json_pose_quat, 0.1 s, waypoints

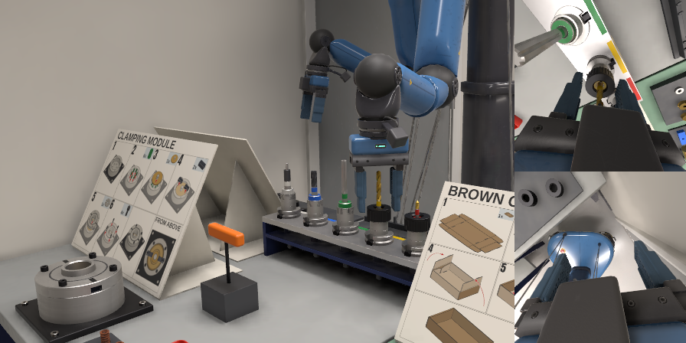R 347 -175 234, 18 3 -98, 20 -98 1, 94. L 323 554 157, 0 0 -100, -100 7 0, 49. Base. Camera 556 1497 427, -2 -98 -21, -100 3 -5
{"right": {"position": [0.347, -0.175, 0.234], "rotation": [0.006, -0.990, -0.103, -0.092], "gripper": 0.094}, "left": {"position": [0.323, 0.554, 0.157], "rotation": [0.002, 0.680, -0.733, 0.000], "gripper": 0.049}, "base": [0.000, 0.000, 0.000]}

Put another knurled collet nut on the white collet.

{"right": {"position": [0.347, -0.176, 0.234], "rotation": [0.002, -0.991, -0.102, -0.090]}, "left": {"position": [0.323, 0.544, 0.207], "rotation": [0.000, 0.683, -0.730, 0.000], "gripper": 0.054}}
